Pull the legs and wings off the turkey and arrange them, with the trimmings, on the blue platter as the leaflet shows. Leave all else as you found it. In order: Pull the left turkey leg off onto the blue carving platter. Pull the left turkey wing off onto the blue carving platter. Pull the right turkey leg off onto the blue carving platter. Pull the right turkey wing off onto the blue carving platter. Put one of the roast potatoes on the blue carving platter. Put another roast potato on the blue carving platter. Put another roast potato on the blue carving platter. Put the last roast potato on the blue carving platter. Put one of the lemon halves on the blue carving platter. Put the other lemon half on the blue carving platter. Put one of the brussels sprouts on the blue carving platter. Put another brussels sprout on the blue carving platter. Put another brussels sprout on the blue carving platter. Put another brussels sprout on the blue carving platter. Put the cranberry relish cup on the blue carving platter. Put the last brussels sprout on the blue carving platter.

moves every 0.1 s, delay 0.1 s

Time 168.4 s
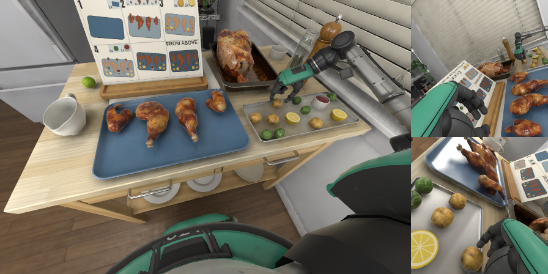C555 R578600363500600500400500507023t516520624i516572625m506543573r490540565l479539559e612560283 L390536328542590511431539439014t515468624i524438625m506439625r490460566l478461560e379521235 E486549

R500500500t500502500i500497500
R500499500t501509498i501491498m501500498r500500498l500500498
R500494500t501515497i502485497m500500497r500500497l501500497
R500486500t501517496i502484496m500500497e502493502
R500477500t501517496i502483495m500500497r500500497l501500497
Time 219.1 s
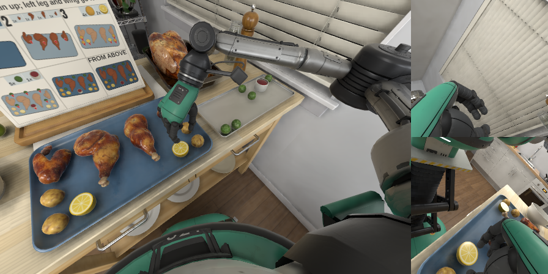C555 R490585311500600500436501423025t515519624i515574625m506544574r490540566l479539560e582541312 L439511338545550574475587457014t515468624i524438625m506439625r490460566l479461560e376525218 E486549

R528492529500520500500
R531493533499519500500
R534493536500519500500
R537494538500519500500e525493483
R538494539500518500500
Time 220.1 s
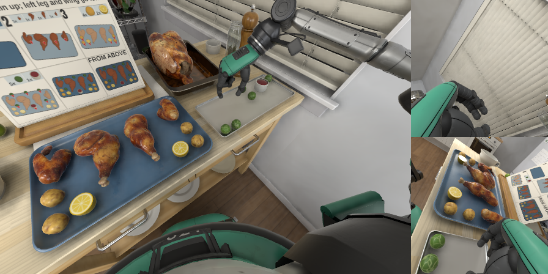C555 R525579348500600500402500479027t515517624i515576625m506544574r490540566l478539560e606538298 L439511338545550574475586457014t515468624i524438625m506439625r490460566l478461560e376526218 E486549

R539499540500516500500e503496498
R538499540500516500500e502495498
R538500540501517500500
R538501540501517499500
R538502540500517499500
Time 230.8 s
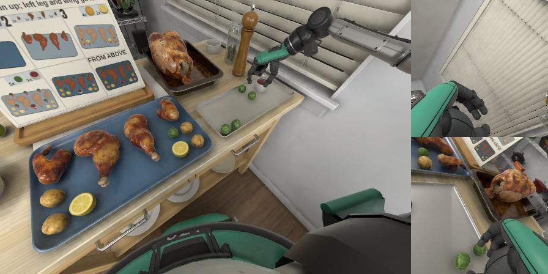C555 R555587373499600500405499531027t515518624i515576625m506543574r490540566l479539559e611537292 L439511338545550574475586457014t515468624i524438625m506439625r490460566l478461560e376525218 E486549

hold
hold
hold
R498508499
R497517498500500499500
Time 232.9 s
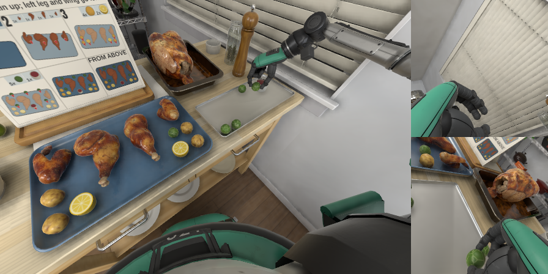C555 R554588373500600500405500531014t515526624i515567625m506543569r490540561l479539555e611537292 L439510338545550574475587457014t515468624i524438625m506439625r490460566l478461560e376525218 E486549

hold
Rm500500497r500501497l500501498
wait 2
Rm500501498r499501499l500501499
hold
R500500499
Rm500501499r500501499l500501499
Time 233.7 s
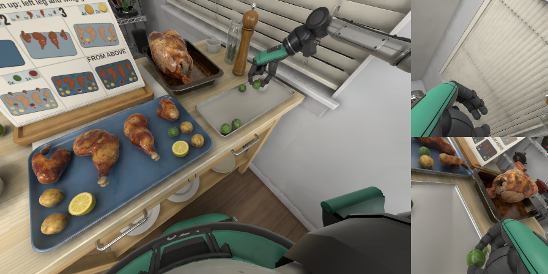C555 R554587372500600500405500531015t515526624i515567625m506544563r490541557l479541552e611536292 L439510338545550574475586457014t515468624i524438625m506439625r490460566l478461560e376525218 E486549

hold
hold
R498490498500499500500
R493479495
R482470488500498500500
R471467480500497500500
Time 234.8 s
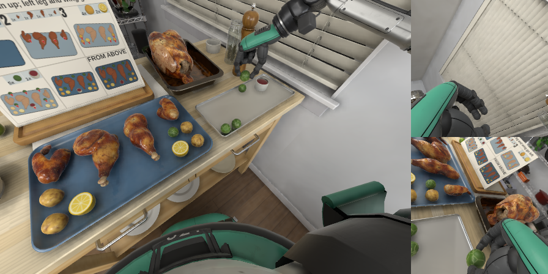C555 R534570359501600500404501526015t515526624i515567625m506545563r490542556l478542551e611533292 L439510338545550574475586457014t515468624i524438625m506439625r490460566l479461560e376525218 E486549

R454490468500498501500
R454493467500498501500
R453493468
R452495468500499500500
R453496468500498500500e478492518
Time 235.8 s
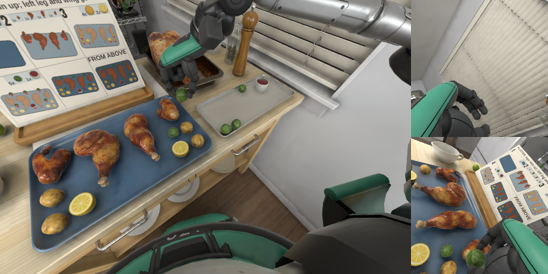C555 R485564325501600500402501521015t515526624i515567625m506545563r490542556l478542551e592526307 L439510338545550574475586457014t515468624i524438625m506439625r490460566l479461560e376525218 E486549

R453503468500499501500t500517495i503483495r500501500
R453505467500499501500
R454505467500498501500
R454507468e452493507
R454508469500499501500e451495504
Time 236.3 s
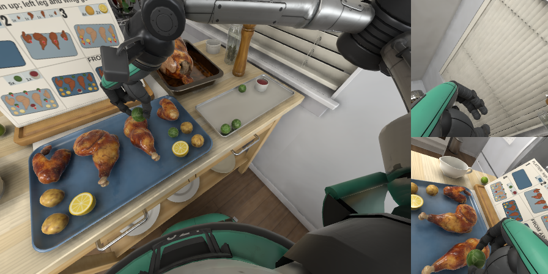C555 R461567308501600500402501518015t514526624i515567625m506545563r490543556l478542551e569522315 L439510338545550574475586457014t515468624i524438625m506439625r490460566l478461560e376525218 E486549

R454510468500498501500e450498501
R454512468e448499497
R455515469500498500500
R456517470
R457522471500498501500
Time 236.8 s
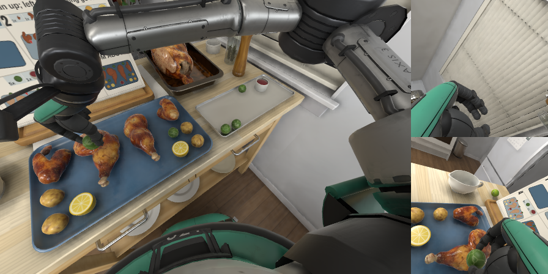C555 R437573292501600499401501515015t514526624i515567625m506545563r490543556l478542551e543521314 L439511338545550574475586457014t515468624i524438625m506439625r490460566l479461560e376525218 E486549

R460528473500497501500e458525489
R469536479501497501500e468539491
R478541486501498501500e478549492
R489538494e490547494
R497532499t502513497i502487497e499538496
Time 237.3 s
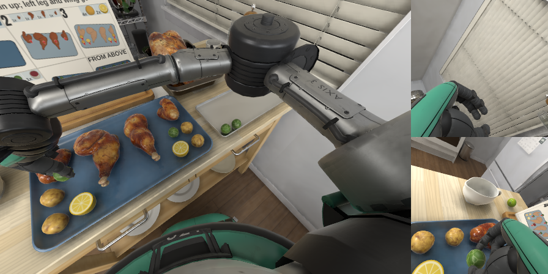C555 R419588279501600500401501511015t514526624i515567625m506545563r490543556l478542551e523535309 L439510338545550574475587457014t515468624i524438625m506439625r490460566l479461560e376525218 E486549

R501524501t500504499i500496499e503528498
R501517501t500499500i500501500e503520498
R501509501t500499500i500501500
Rt500498500i500501500
Rt500498500i500502500
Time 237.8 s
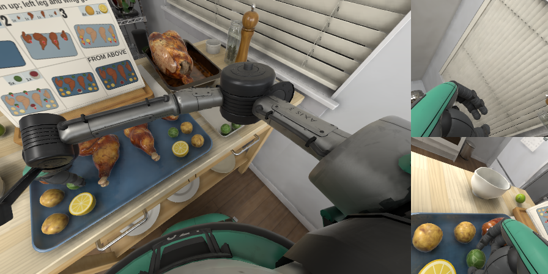C555 R418599279500600500401500511018t514524624i515569626m506545563r490543556l478542551e522549307 L439510338545550574475587457014t515468624i524438625m506439625r490460566l479461560e376525218 E486549

R500500500t500496500i500503500
Rt500497500
R500498500m500499503r500499502l500499501
R500489500m500499506r500498504l501497503
R501479500t501498500i500502500r500499503l501498505
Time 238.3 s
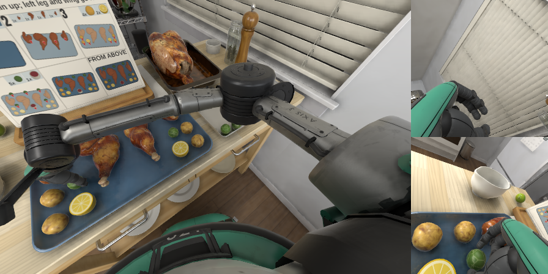C555 R418599279500600500401500511023t514520624i515573626m506545564r490542557l478541551e522548307 L439511338545550574475586457014t515468624i524438625m506439625r490460566l478461560e376525218 E486549

R506469504500498500500t501497500i500504500m500500506r500499507
R513466510m500500506r500499505l500500502
R525472521500497500500r500499505l500500503
R537481531500497500500l500500503
R544487537500497500500m500500501r500500502e549495516
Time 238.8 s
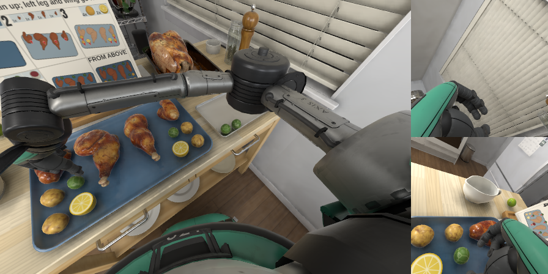C555 R426585285500600500400500508027t515518624i515576626m506544573r490540565l479539557e533543313 L439511338545550574475587457014t515468624i524438625m506439625r490460566l479461560e376525218 E486549

R546491537l500500502e551496513
R546493537499498499500e550499508
R546494537499498499500e550501504
R546495537500498499500e549499501
R546497537500498499500
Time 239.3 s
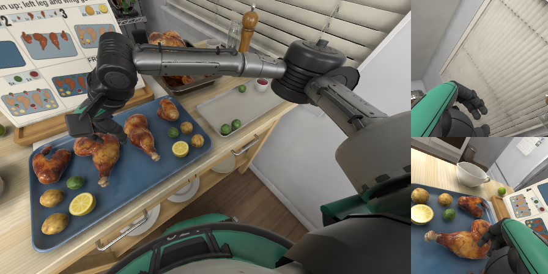C555 R449581304499600500400499504028t515518624i515577626m506544574r490540566l478539559e559542317 L439511338545550574475587457014t515468624i524438625m506439625r490460566l479461560e376526218 E486549

R546497538
R546497538500498500500
R546498538
R545499537500498499500
R545499537e532499488
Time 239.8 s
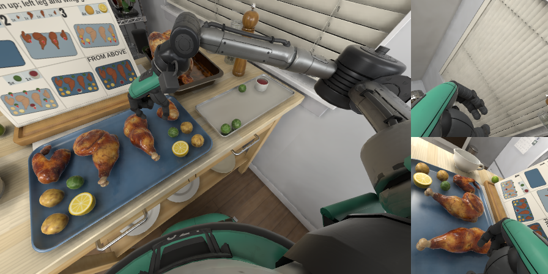C555 R472579323499600500400499501028t515518624i515577626m506544574r490540566l478539559e581544312 L439510338545550574475587457014t515468624i524438625m506439625r490460566l479461560e376525218 E486549

R545499537499499499500e529497488
R545499538499499500500e525498488
R546500537500498500500
R546500537500498499500
R545501537500498499500
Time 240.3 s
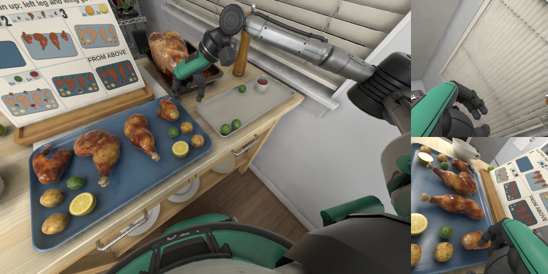C555 R493579341499600500400499499028t515518624i515577626m506544574r490540566l478539559e592544307 L439511338545550574475587457014t515468624i524438625m506439625r490460566l479461560e376525218 E486549

R544502537
R545502537500499500500
R545502537500498500500e504497498
R546503537
R545504537500498499500
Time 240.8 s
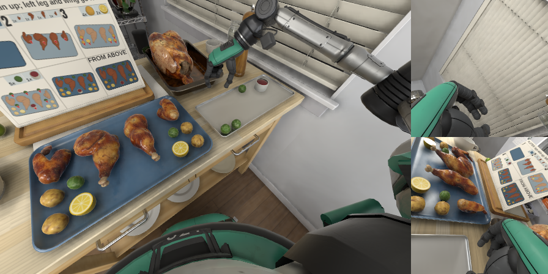C555 R519580362499600500400499495028t515518624i515577626m506544574r490540566l478539559e597543304 L439510338545550574475587457014t515468624i524438625m506439625r490460566l478461560e376525218 E486549

R544506537500498499500
R544508537500498499500
R541510535501497499500
R532513526501497499500
R520514517501497499500
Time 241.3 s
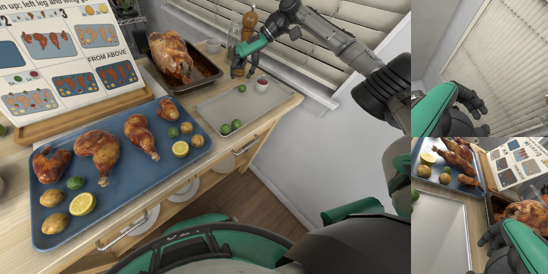C555 R540584379499600499400499492028t515518624i515577626m506544574r490540566l478539559e591544307 L439511338545550574475586457014t515468624i524438625m506439625r490460566l479461560e376525218 E486549

R510509508
hold
R500499500
hold
R500501501
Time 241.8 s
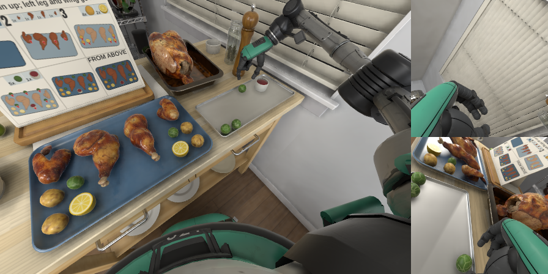C555 R545588384500600500401500489028t515518624i515577626m506544574r490540566l478539559e587544310 L439510338545550574475586457014t515468624i524438625m506439625r490460566l479461560e376525218 E486549

R500508501
R500516501500501500500
R500522501
R500523501t500503500i500497500e498505500
R500521500t500505500i500494500
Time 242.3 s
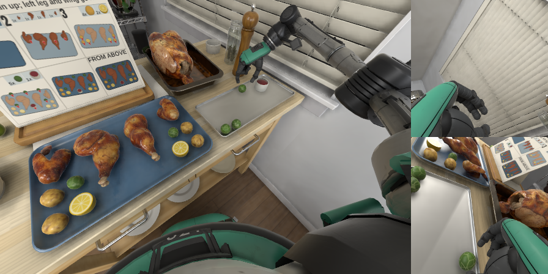C555 R545593384500600500401500490028t515518624i515577626m506544574r490540566l478539559e586546310 L439511338545550574475586457014t515468624i524438625m506439625r490460566l478461560e376525218 E486549

R500516500
R500510500t500504500i500494500
Rt500503500i500494500
Rt500503500i500494500
R500498499t500501500i500499499
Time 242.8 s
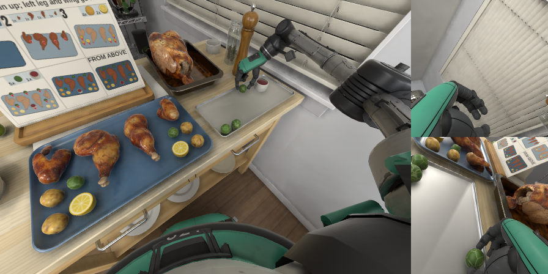C555 R545601384500600500401500490018t515523624i515569626m506544574r490540566l478539559e585548310 L439511338545550574475586457014t515468624i524438625m506439625r490460566l478461560e376525218 E486549

R500493499t501506499i501494498r500500499
R500486500t501512497i501488496m500500497r500500497l501500497
R500477500t501517496i502483496
R500471500i502484496m500500497r500500497
R500474499t501516496i502484496m500500497r500500497l501500498
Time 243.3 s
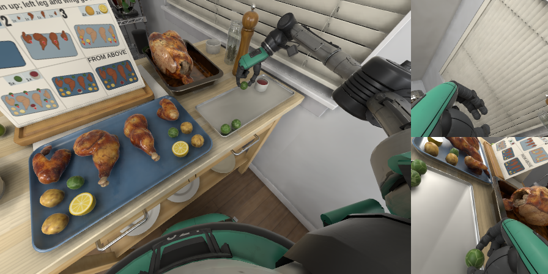C555 R545595384500600500401500490016t515524624i515567625m507544571r490540564l479539557e586546310 L439511338545550574475586457014t515468624i524438625m506439625r490460566l479461560e376525218 E486549

R500482499m500500497r500500497l501500498
R501492500m500500497r500500497l500500498
Rm500500497r500500497l500500498
hold
Ri503484495m500500497r500501497l500501498
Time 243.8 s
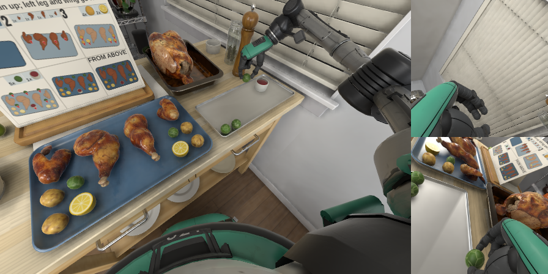C555 R546588384500600500401500490016t515524624i515566625m507544567r491540560l479539554e586543310 L439511338545550574475586457014t515468624i524438625m506439625r490460566l479461560e376525218 E486549

R498498499
R493492497500501500500m500500497
R486486495500503500500m500501498r499501499l500501499
R472484490500504500500
R458486486500503500500e503497499
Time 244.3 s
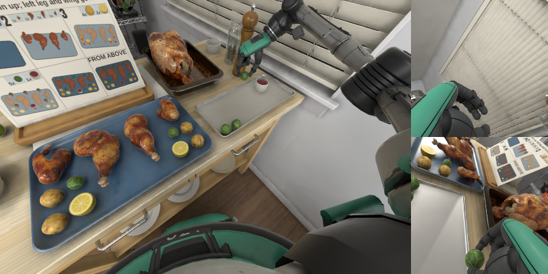C555 R541584383500600500400500493016t515524624i516566625m507545563r490541557l479541552e587543309 L439511338545550574475586457014t515468624i524438625m506439625r490460566l479461560e376525218 E486549

R450490483500503501500t502517496r500501499l500501499e500498501
R449492482500503501500e497499502
R448495482e492501504
R448496482500502500500e488502505
R448499482500503500500e486501506
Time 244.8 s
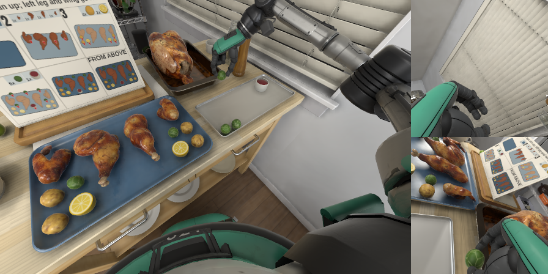C555 R516580374500600500400500497016t515524624i516566625m507545563r490542556l478542551e587542310 L439510338545550574475587457014t515468624i524438625m506439625r490460566l478461560e376525218 E486549

R448499482500503501500e483500507
R448501482500502501500e481499507
R448501482500502501500e477501508
R448503482500502500500e473502508
R448504483500502500500e471501507
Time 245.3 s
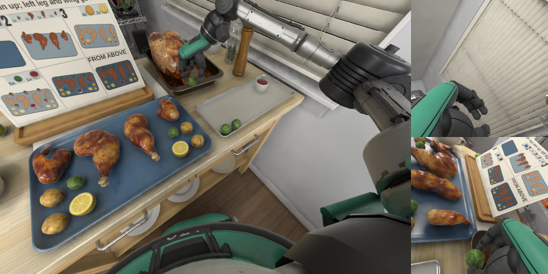C555 R489580365500600500400500502016t515524624i516566625m507545563r490542556l478542551e577542314 L439510338545550574475586457014t515468624i524438625m506439625r490460566l479461560e376525218 E486549

R448505483500502501500e470500506
R448507482500503501500
R449508482501503501500
R451512483501503500500
R457519486500504500500
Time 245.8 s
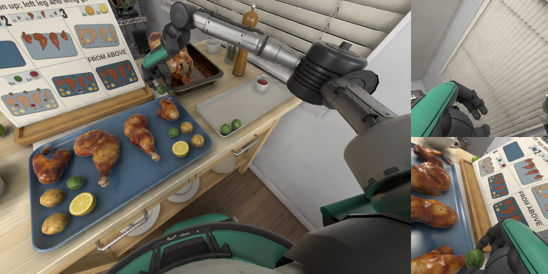C555 R462584356500600499400500506016t515524624i516566625m507545563r490542556l478542551e561543316 L439511338545550574475586457014t515468624i524438625m506439625r490460566l478461560e376525218 E486549

R466527489500504501500
R481529494501503501500e488509498
R494527498t501513497i501488497r500501500
R501521501t500504499i500496499
R502516500t500499500i500501500r500499500
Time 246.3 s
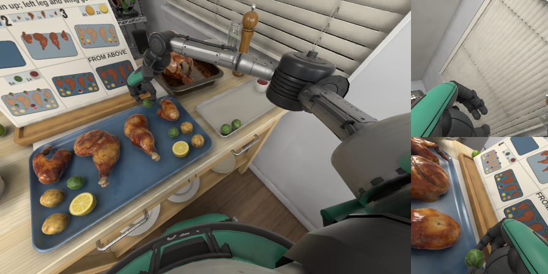C555 R450598352500600500401500511016t515524624i515566625m507545563r490543556l478542551e550548316 L439511338545550574475586457014t515468624i524438625m506439625r490460566l479461560e376525218 E486549

R501508500500500500500t500499500i501501500r500499500
Rt500498500i501501500
Rt500498500i500502500
Rt500497500i500503500
hold
R500498500t500499500i500503500m500499504r500499502l500499503
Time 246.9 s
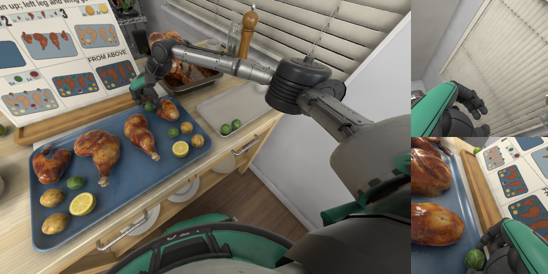C555 R450600352500600500401500511022t515520624i516570625m507545563r490542556l478542551e550549315 L439511338545550574475586457014t515468624i524438625m506439625r490460566l479461560e376525218 E486549

R500490500m500499506r500499506
R500480500
R502472499500497500500i499501500m500500506r500499504l501498503
R506468499500493500500m500499505r500499503l501498503
R516471496500487500500m499499505r500500502l500499502
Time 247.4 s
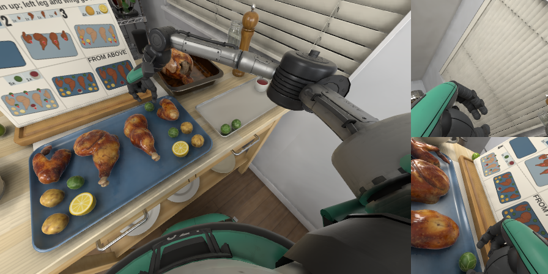C555 R451591352500600500400500508023t515520624i515573625m507544570r490540562l478540555e550547316 L439511338545550574475587457014t515468624i524438625m506439625r490460566l479461560e376525218 E486549

R528477494500483500500i500501500r500500502l500500502
R542483491500482500500r500500502e531496501
R551486490499482499500l501500502e539498498
R555490488499483499500r500500502e541500496
R556493488499484499500l500500502e542502493
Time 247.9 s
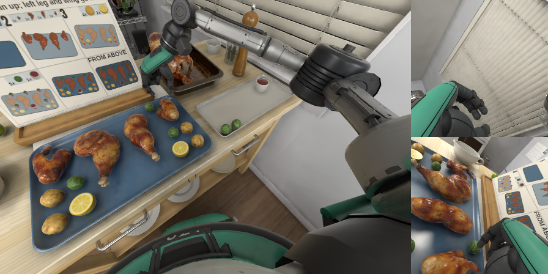C555 R469581348500600500402500479024t515520624i515574625m506543574r490540565l479539558e562544316 L439511338545550574475587457014t515468624i524438625m506439625r490460566l479461560e376525218 E486549

R556495488499485500500e542501490
R556496488499486500500l500500501
R557498488499486499500
R557500488499486499500
R556502488499486499500
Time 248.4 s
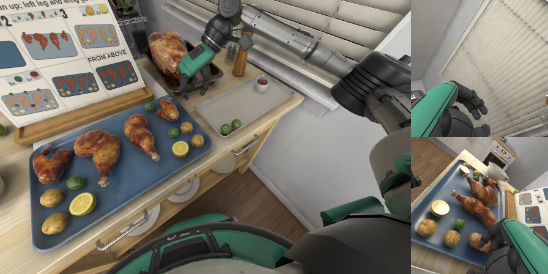C555 R498579342499600501411500455024t515520624i515574625m506543574r490540566l479539559e584545311 L439511338545550574475586457014t515468624i524438625m506439625r490460566l478461560e376525218 E486549

R556504488499485499500
R556507488499483499500e530498481
R554510488499482499500e526498482
R546513490500482499500e519499486
R535515492500482499500
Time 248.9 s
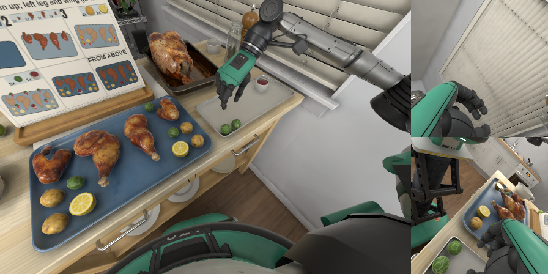C555 R526582337499600501427500432024t515520624i515574625m506543574r490540566l479539559e600545301 L439511338545550574475587457014t515468624i524438625m506439625r490460566l479461560e376525218 E486549

R521514495499485499500
R509511498499490499500
R503506500499495499500
hold
hold
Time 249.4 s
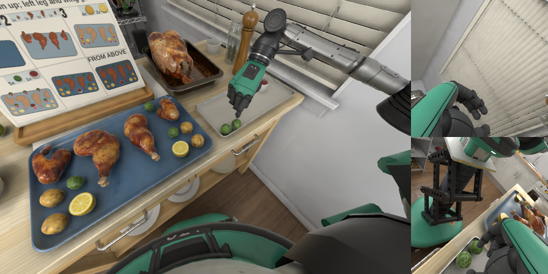C555 R534587335500600500441500419024t515520624i515574625m506543574r490540566l479539559e603546299 L439510338545550574475586457014t515468624i524438625m506439625r490460566l479461560e376525218 E486549

hold
R498509497
R497517496
R497523496
R498524497t500502500i500497500
R499522498t500504500i500495500
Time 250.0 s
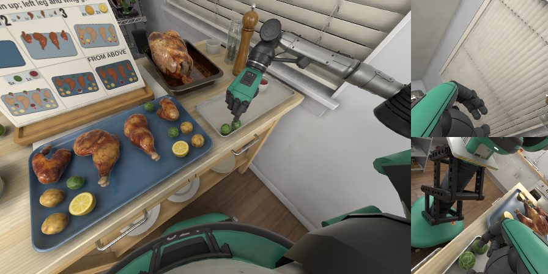C555 R533592334500600500441500419024t515520624i515574625m506543574r490540566l479539559e603548298 L439510338545550574475586457014t515468624i524438625m506439625r490460566l478461560e376525218 E486549

R500517500t500504500i500495500
R500509500t500504500i500495500
R500504500t500504500i500494500
Rt500499500
Rt500503500i500495499
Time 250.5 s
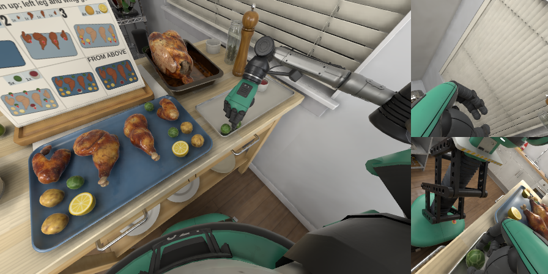C555 R533600333500600500441500419016t515524624i515569626m506543574r490540566l479539559e603550298 L439510338545550574475586457014t515468624i524438625m506439625r490460566l479461560e376525218 E486549

Rt501510498i501490497m500500498r500500498l500500498
R501499500t502518496i502485495m501500497r500500497
R501493500t502518495i502485495l501500497
R500486500t501518495i502484495m500500497r500500497
R499478500m500500497r500500497l501501498
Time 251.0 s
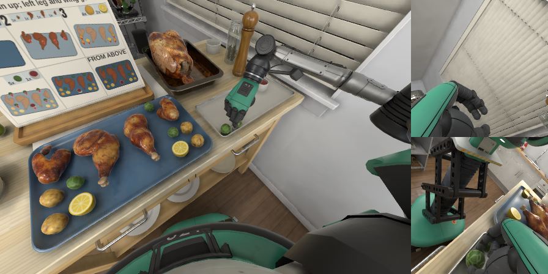C555 R533598333500600500441500419014t515525624i515566625m507543571r490540563l479539557e603550298 L439510338545550574475586457014t515468624i524438625m506439625r490460566l479461560e376525218 E486549

R500473499m500500497l500500498e501489502
R500476499m500500497r500500497l500500498
R500483500
R500492500m500500497r500500497l500501498
R500497500
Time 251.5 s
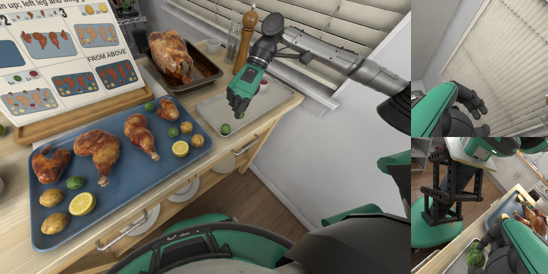C555 R533587333500600500441500419014t515526624i515566625m507543567r491540560l479540554e603546299 L439510338545550574475586457014t515468624i524438625m506439625r490460566l478461560e376525218 E486549

hold
Rm500501498r499501499l500501498
R500499500500501500500
R499497500500504500500
R496493500500508500500m500501499r500501499l500501499
R488490499500513500500
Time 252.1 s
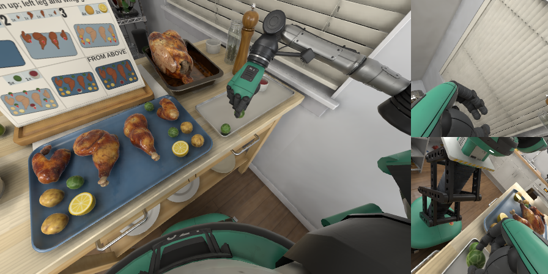C555 R532587333500600500438500421014t515526624i515566625m507544564r490541557l478541551e604546298 L439510338545550574475586457014t515468624i524438625m506439625r490460566l478461560e376525218 E486549

R479487499500517500500
R468488499500519500500r500502499
R458489500500519500500
R450491499501519500500
R445493499501519501500e478498516
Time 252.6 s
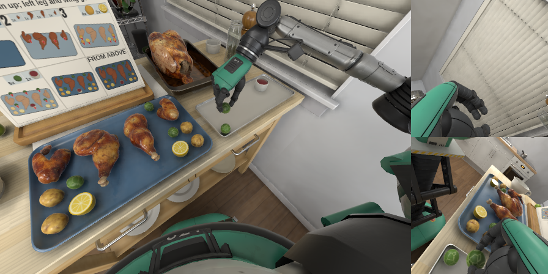C555 R517581333501600499417500444015t515526624i515566625m507545563r490543556l478542551e601545300 L439510338545550574475586457014t515468624i524438625m506439625r490460566l478461560e376525218 E486549

R443495499500518501500e473497518
R442496499500517501500
R442498499501516501500
R442499500501515501500
R442500500501515500500
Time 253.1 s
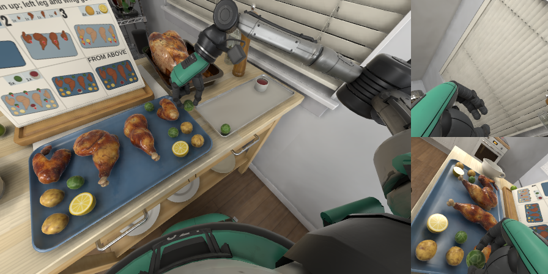C555 R488579333501600499404501471015t515526624i515566625m507545563r490543556l478542551e587545309 L439511338545550574475586457014t515468624i524438625m506439625r490460566l479461560e376525218 E486549

R442501499501515500500e459493514
R442502499501516501500
R443503499501516501500
R443505499501516501500
R443506500501517501500
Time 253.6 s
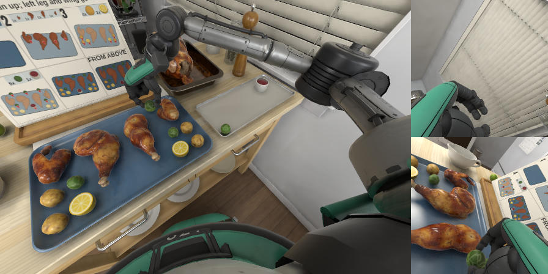C555 R458580332501600499400501498015t515526624i515566625m507545563r490543556l478542551e565543316 L439511338545550574475586457014t515468624i524438625m506439625r490460566l479461560e376525218 E486549

R444508500501518501500e450493500
R446509499501519500500
R452511499501520500500
R460513500501520501500
R472516500502520501500
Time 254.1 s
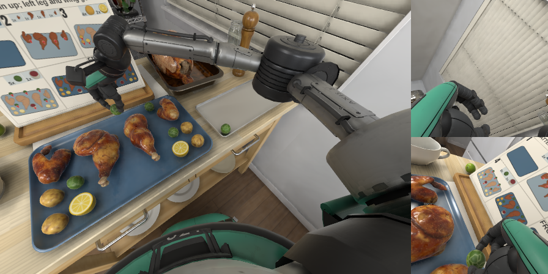C555 R431585332501600498405501531015t515526624i515566625m507545563r490543556l478542551e540540315 L439510338545550574475586457014t515468624i524438625m506439625r490460566l478461560e376525218 E486549

R483518500502518500500
R492523501501512500500
R498526501t501513497i502488497
R500523500t500504499i501496499
R501516500t500499500i500501500e500505499
